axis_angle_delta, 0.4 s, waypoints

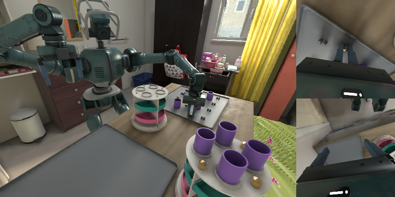R 369 -261 1068, 0 0 -100, -26 96 0, 110. L 599 278 820, 0 -1 -100, -81 -59 1, 15. Base. Camera 970 -287 1240, -72 52 -46, 57 82 2

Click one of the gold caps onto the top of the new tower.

right position: 0.0 0.0 0.0
left position: -1.4 -5.8 13.5; gripper: 0.0
base: 0.0 0.0 0.0
